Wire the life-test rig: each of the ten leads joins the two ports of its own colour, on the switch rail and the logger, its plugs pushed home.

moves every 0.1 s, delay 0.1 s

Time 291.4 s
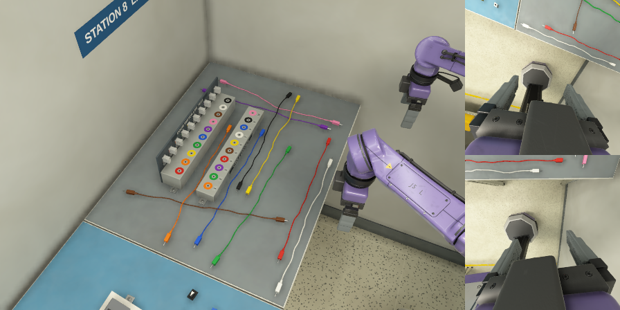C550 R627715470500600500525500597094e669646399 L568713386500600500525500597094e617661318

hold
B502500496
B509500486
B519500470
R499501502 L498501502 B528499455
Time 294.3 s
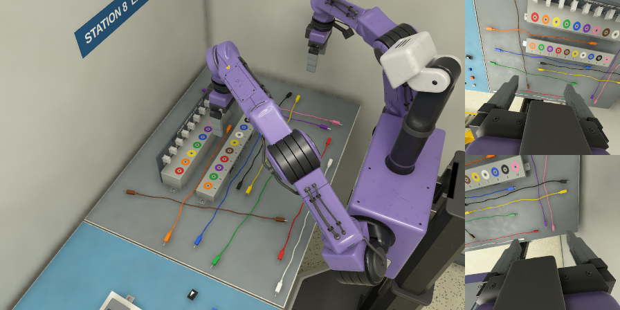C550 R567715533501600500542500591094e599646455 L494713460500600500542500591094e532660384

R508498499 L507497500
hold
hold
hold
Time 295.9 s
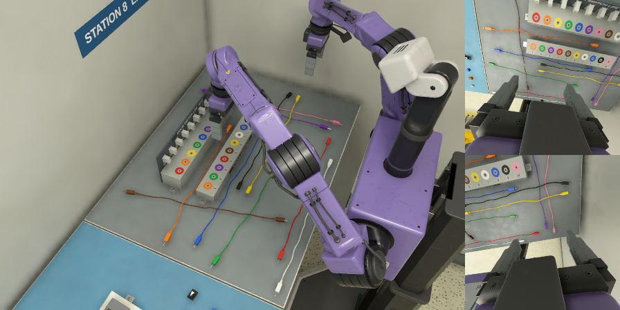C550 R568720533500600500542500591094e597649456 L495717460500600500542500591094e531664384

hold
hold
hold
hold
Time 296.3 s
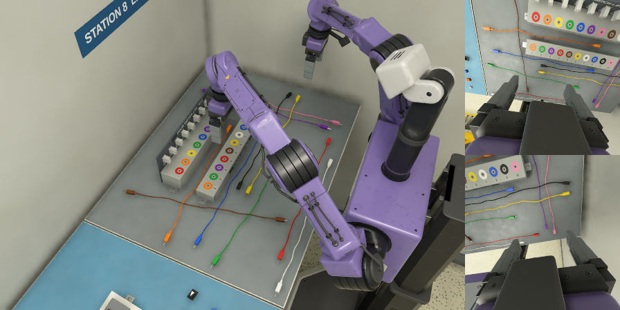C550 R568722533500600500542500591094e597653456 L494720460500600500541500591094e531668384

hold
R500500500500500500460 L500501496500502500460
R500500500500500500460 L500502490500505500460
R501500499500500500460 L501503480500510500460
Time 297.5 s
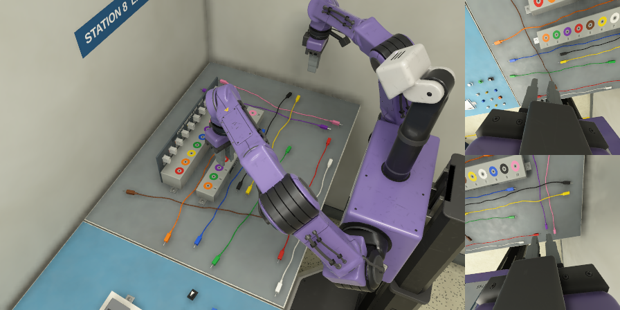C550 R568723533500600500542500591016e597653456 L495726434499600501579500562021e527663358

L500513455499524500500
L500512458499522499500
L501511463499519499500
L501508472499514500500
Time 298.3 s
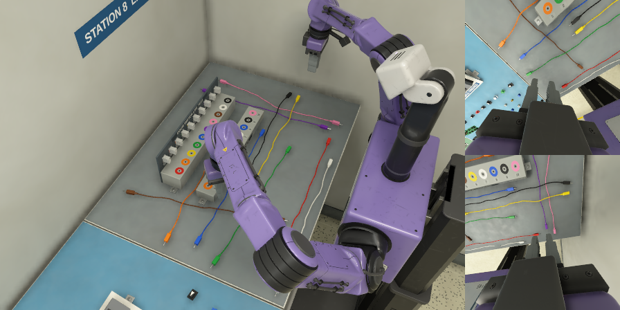C550 R568722533500600500542500591016e597654456 L495733412500600501596500527021e524669333

L500500500499500500500
hold
hold
hold
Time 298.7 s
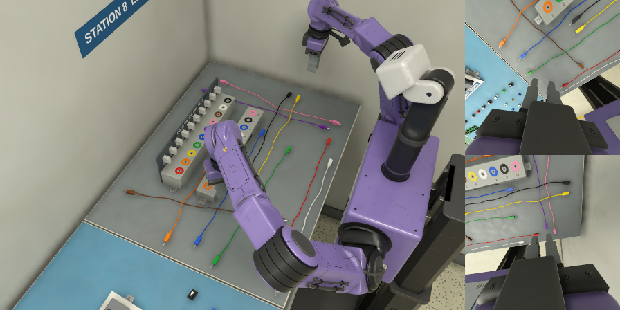C550 R568722533500600500542500591016e597654456 L495733412500600500596500527021e524669333

R499502499500499498500
R498507498499496495500e496500505
R495515496498490489500e493501510
R492524495497484483500e489502517
R489531493496478477500e484505523
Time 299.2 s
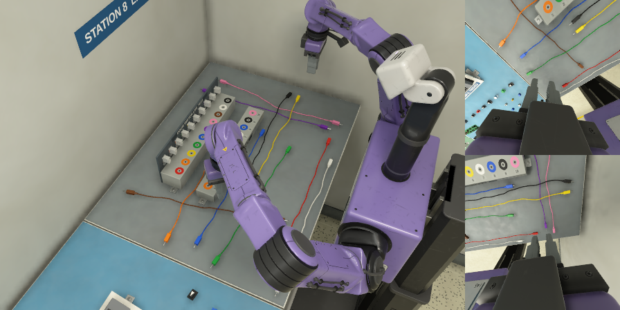C550 R567724532505600499538499593016e596654457 L495733412500600500596500527021e524669333

R485536493495473473500e480507528
R480539492495468471500e477510533
R473540493496463471500e475513536
R465541492497459473500e474517538
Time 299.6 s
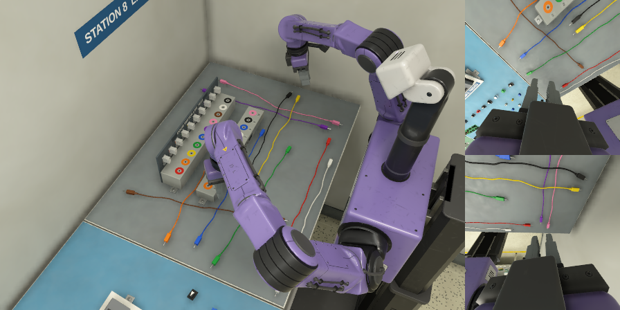C550 R563736530535594500508497600016e590656466 L495733412500600500596500527021e524669333

R455540492498456477500e474521540
R446539490499455482500e476524541
R438535488500456489500e478527540
R432530485501458495500e481529539
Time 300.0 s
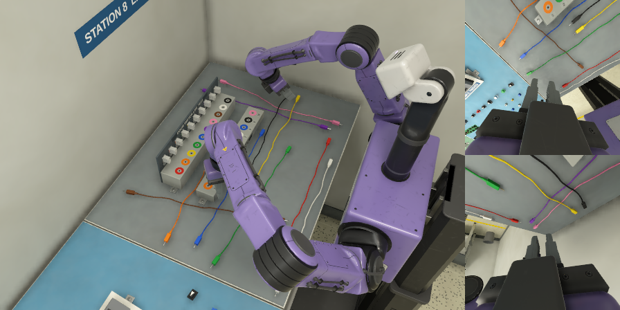C550 R549750527557580521459505591016e580663479 L495733412500600500596500527021e524669333

R429524484501462502500e484530537
R429517484501467507500e487529535
R433510486501473510500e490528532
R440503490501479512500e493526528
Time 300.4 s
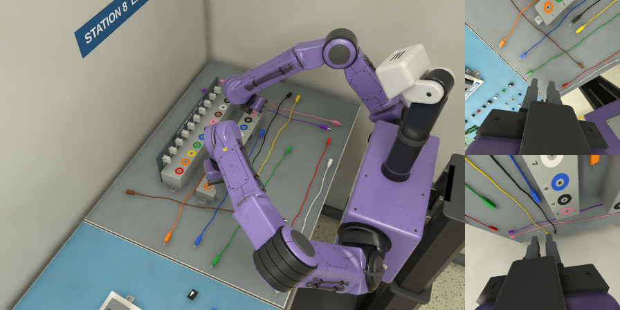C550 R525759522543578546422506563016e574673492 L495733412500600500596500527021e524669333

R449498494501484513500e496523524
R459495498501489512500e498519520
R470494500501492510500e500514515
R480495501501495507500e500510511
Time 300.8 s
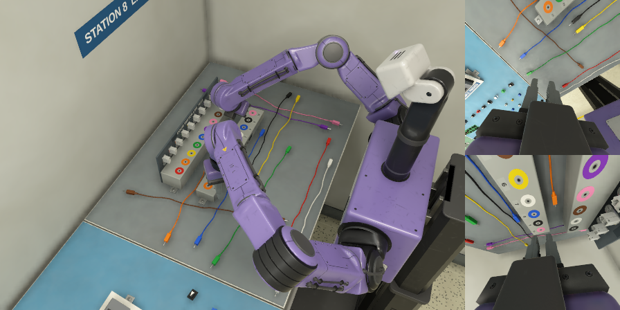C550 R506759519521582554411494545016e571682501 L495733412500600500596500527021e524669333

hold
R496498500
R499499500
hold
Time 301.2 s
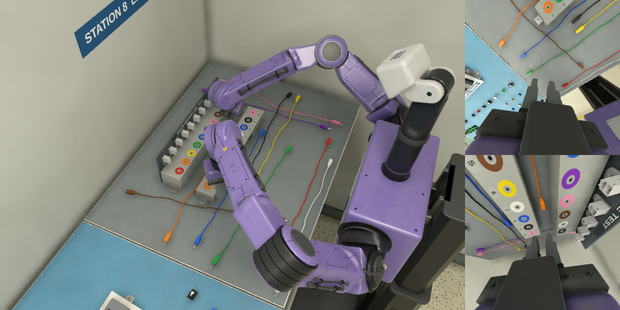C550 R501758519514582555409488541016e571684503 L495733412500600500596500527021e524669333

hold
R500501500500500500507
R500505501
R499512502
R497522504500499500500
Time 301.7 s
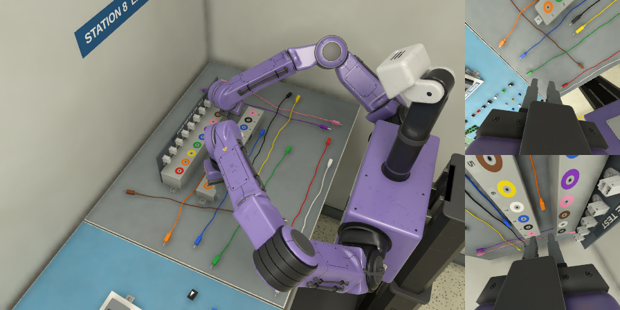C550 R501758519514582555409488541023e571684503 L495733412500600500596500527021e524669333

R495531505500498500500
R494538506500497500500e491521505
R494540506e491523505
R495539507500498501500e491523505
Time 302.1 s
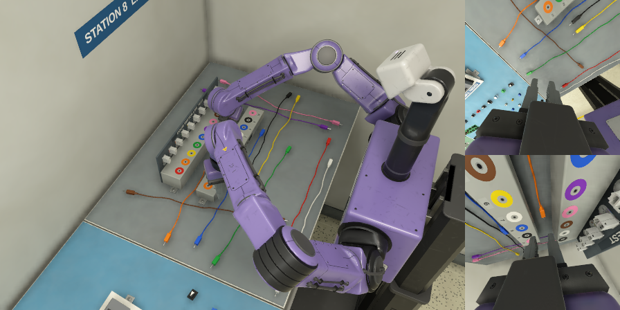C550 R499769521513582555408488539023e568691504 L495733412500600500596500527021e524669333

R495536506500498501500e491521502
R496531505e492519501
R496527505
R497519504
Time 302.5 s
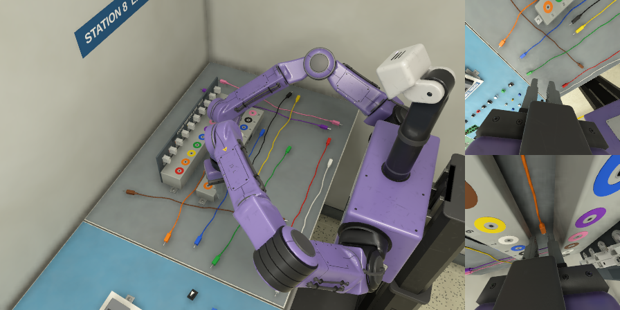C550 R498780523511582556408488537023e565697505 L495733412500600500596500527021e524669333

R498514503
R498514503500500500477
hold
hold
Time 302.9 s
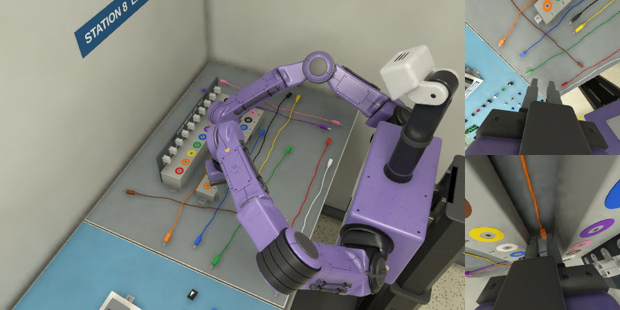C550 R498783523512583555408488536000e564699505 L496732411499600500596501527021e524669333

hold
hold
L499500503
hold
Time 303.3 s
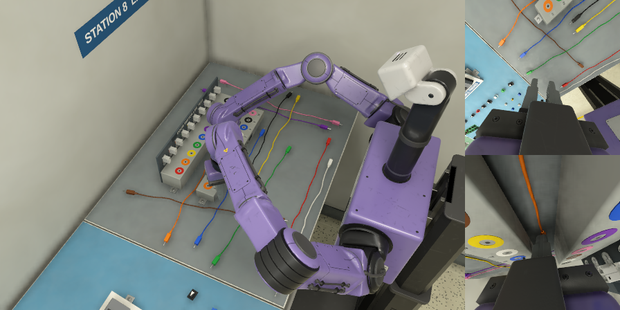C550 R497783523511582556408488536000e564699504 L496732411500600500596500527021e524669333

hold
hold
R499507504500500500521
hold
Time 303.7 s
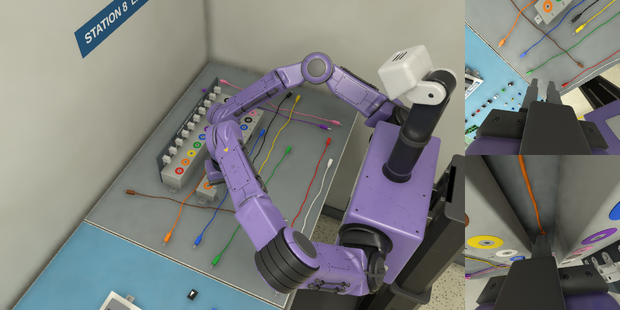C550 R497783523511582556408488536000e564699504 L496732411500600500596500527021e524669333

hold
hold
R503500501
R503497501
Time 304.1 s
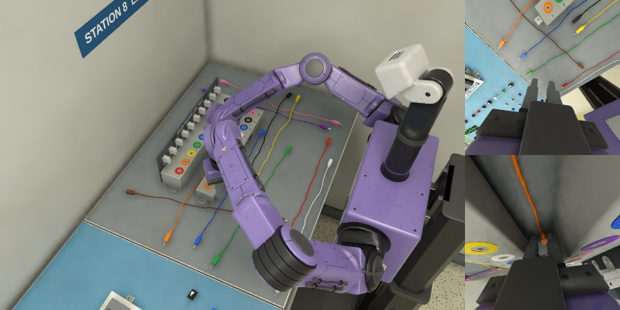C550 R496785524511582556408488537020e564700504 L495733412500600500596500527021e524669334

R503494500
R505486499
R506478496
R507472494
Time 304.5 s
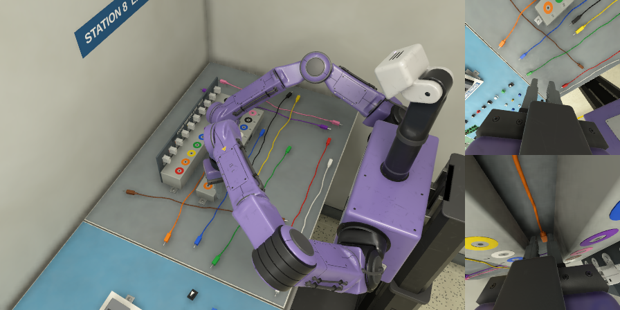C550 R497783524511582556408488537020e564699505 L495733412500600500596500527021e524669333

R507471493
R505476496
R503485498e505493503
hold
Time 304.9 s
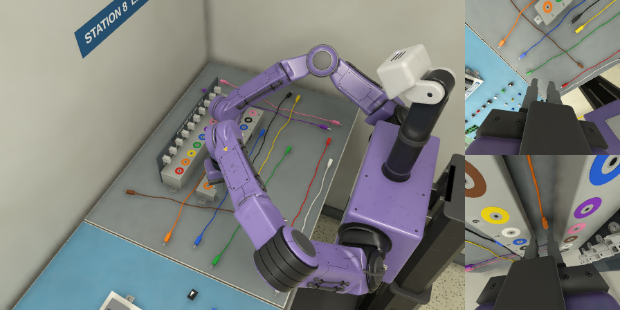C550 R499774522511582556408487536021e567693505 L495732412500600500596500527021e524669333

R500497500
hold
hold
R499504501
R497510503
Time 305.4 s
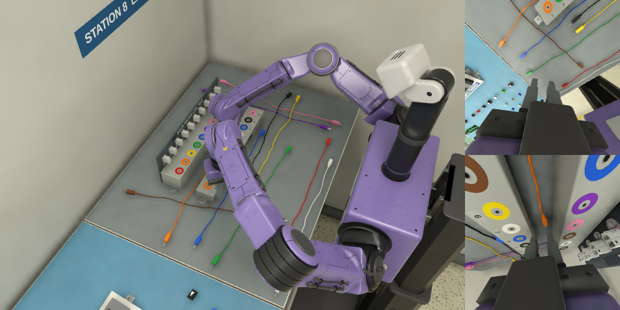C550 R499773522511582556408488536021e568692505 L495733412500600500596500527021e524669333

R495519505500499500500
R493524506
R494525506
R495522505
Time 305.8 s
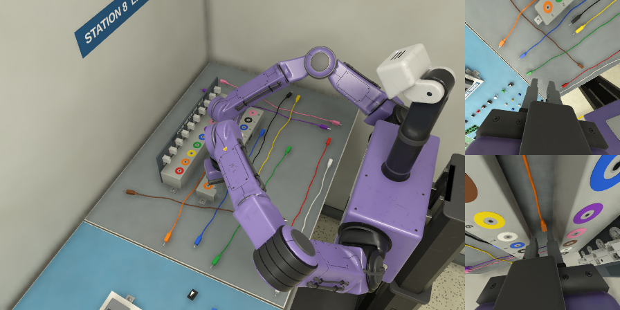C550 R498778523511582556407488536021e566696505 L495733412500600500596500527021e524669333

R497516503
R499511501
hold
hold
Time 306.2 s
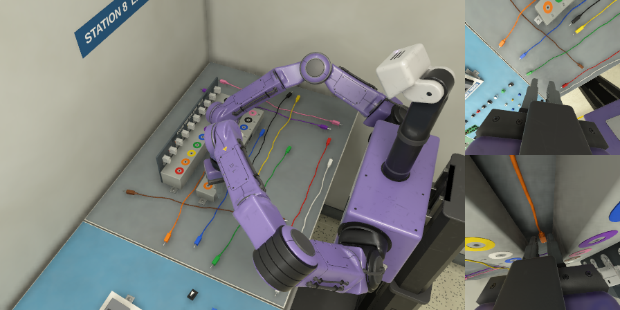C550 R496785525511582556407488536021e563700504 L495733412500600500596500527021e524669333

hold
R500500500500500500479
hold
hold
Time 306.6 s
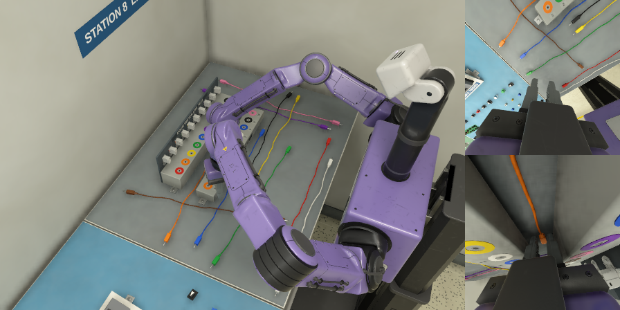C550 R496785525511582556407488536011e564700504 L495733412500600500596500527021e524669333

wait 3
R499496499499500502500
R498490497498500504500
R497482494496500508500e512487510
R496476491494501511500
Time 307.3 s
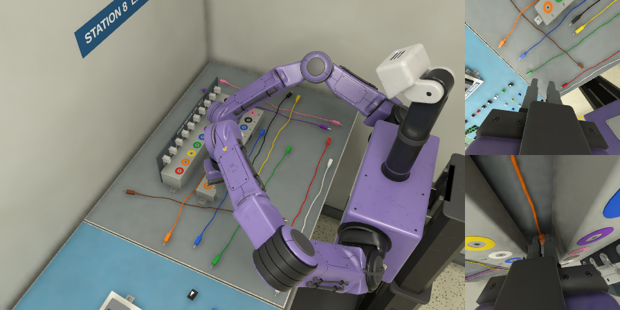C550 R496783524509583555408486536011e564699505 L495733412500600500596500527021e524669333

R495471489492502515500
R494469488490502517500
R493469486488502519500
R493470485487502519500
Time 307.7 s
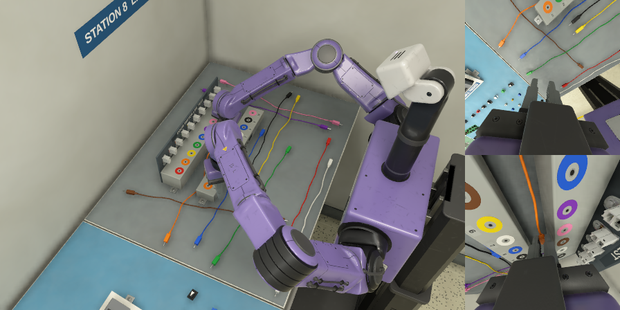C550 R494774520494588547412473539011e571692509 L495733412500600500596500527021e524669333

R492471484486503519500e529489519
R491472484486504518500e527493518
R489473483486504518500
R488474482485505518500
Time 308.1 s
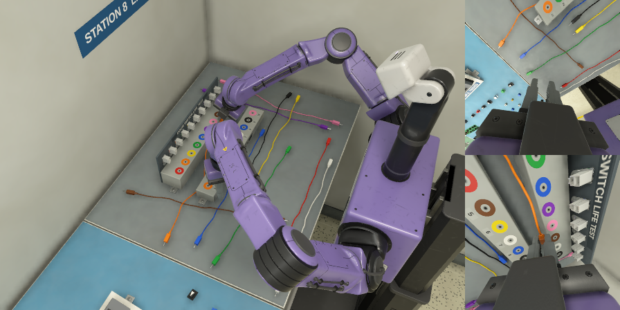C550 R491764515475591533421462548011e581687516 L495733412500600500596500527021e524669333

R488475481485505517500
R488476480484506517500
R487478479484507516500
R485480478484508515500
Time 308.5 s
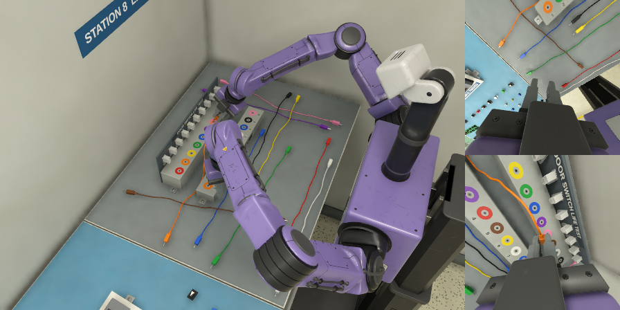C550 R487755508458589519433456560011e588686520 L495733412500600500596500527021e524669333

R484482478484509514500e506502505
R484483478484510514500
R484485477484511513500
R483487477485512513500
